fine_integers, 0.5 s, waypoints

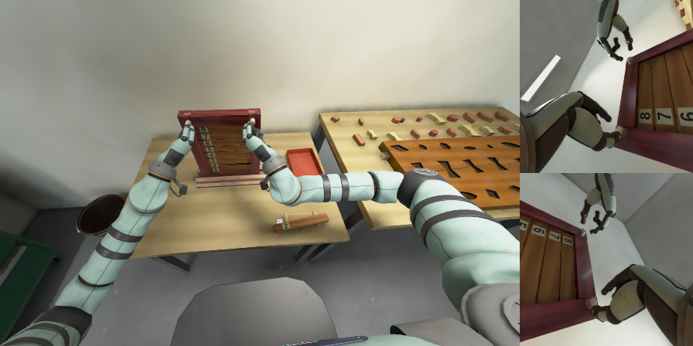R 545 -39 1026, 100 -3 0, 2 70 71, 13, tips 13 21 104, 13 57 105, 5 36 62. L 550 147 1027, 100 -3 0, 2 71 -71, 12, tips 13 -22 104, 13 -56 105, 5 -37 62. Base. Camera 146 -9 1345, 60 -8 -80, -11 -99 2
54492,-3929,102574,6393,14701,5910,1306,1307,2096,10413,1305,5692,10539,501,3632,6193,55050,14702,102674,-5927,14946,-6349,1168,1346,-2225,10390,1343,-5634,10492,507,-3673,6179,0,0,0

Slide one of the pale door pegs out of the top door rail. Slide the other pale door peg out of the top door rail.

56876,-3889,102579,6400,14721,5911,1480,1301,1996,10447,1298,5843,10570,501,3633,6287,57490,14875,102622,-5926,14959,-6337,1468,1251,-2039,10486,1249,-5900,10585,497,-3723,6241,2,14,1
